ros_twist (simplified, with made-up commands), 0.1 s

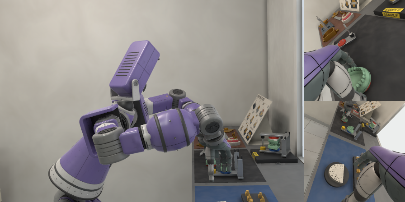R 468 -369 182, 0 0 -100, 36 93 0, 85, tips 15 -3 125, 21 97 125, 4 97 125, -13 97 121. L 481 258 25, 0 0 -100, -20 -98 0, 67, tips 15 -4 124, 21 -85 125, 4 -88 125, -12 -88 122. Base. Camera 401 -1424 558, -12 99 -12, 99 11 -6

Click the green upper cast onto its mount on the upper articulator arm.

right_twist: {linear: {x: 0.000, y: 0.000, z: 0.000}, angular: {x: 0.00, y: 0.00, z: 0.00}}
right_gripper: {position: 0.085}
right_thumb: {thumb_x: 0.000, thumb_y: 0.000, thumb_z: 0.000}
right_index: {index_x: 0.000, index_y: 0.000, index_z: 0.000}
right_middle: {middle_x: 0.000, middle_y: 0.000, middle_z: 0.000}
right_ring: {ring_x: 0.000, ring_y: 0.000, ring_z: 0.000}
left_twist: {linear: {x: 0.000, y: 0.000, z: 0.000}, angular: {x: 0.00, y: 0.00, z: 0.00}}
left_gripper: {position: 0.059}
left_thumb: {thumb_x: 0.000, thumb_y: 0.000, thumb_z: 0.000}
left_index: {index_x: 0.000, index_y: 0.016, index_z: 0.000}
left_middle: {middle_x: 0.000, middle_y: -0.051, middle_z: 0.000}
left_ring: {ring_x: 0.000, ring_y: 0.014, ring_z: 0.000}
cmd_vel: {linear: {x: 0.000, y: 0.000}, angular: {z: 0.00}}
